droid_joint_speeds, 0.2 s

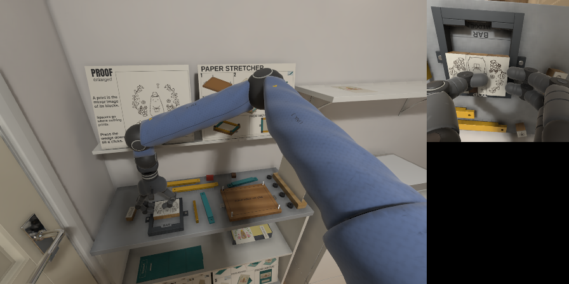R joints 106 12 -113 102 -69 11 93, 710 66 33, 0 -2 -100, 8 100 -2, 30, tips 0 -28 159, 15 24 160, -15 24 160. Torso joints 596. Base. Head -16 28. Camera 145 -27 640, 85 -24 -47, -27 -96 0

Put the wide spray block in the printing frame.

[0.01, 0.01, 0.00, 0.01, 0.00, 0.00, 0.00, 0.80, 0.000, -0.025, 0.010, 0.000, 0.020, 0.005, 0.000, 0.020, 0.010, 0.000, 0.000, 0.000, 0.00, 0.00, 0.00]
